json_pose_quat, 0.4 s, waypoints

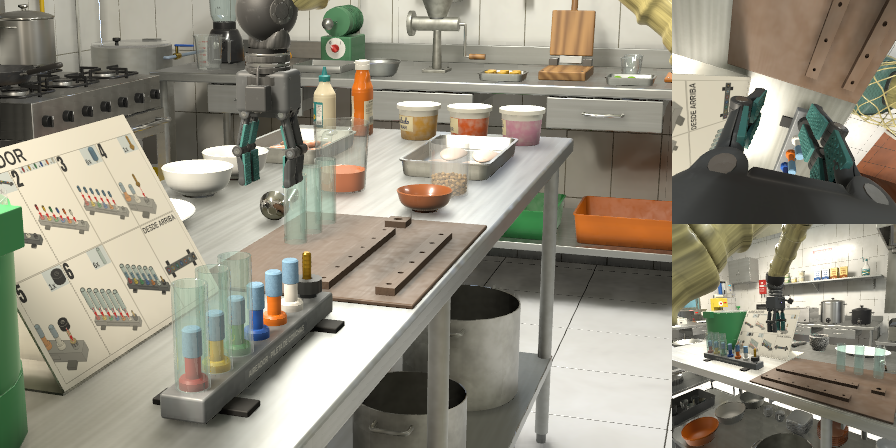R 790 -266 1071, 0 1 -100, -92 39 1, 55. Base. Camera 803 1325 1388, -6 -97 -24, -100 7 -1
{"arm": {"position": [0.790, -0.266, 1.071], "rotation": [0.000, -0.551, 0.835, 0.004], "gripper": 0.055}, "base": [0.000, 0.000, 0.000]}

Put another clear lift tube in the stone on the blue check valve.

{"arm": {"position": [0.769, -0.414, 1.071], "rotation": [-0.002, -0.550, 0.835, 0.002]}}
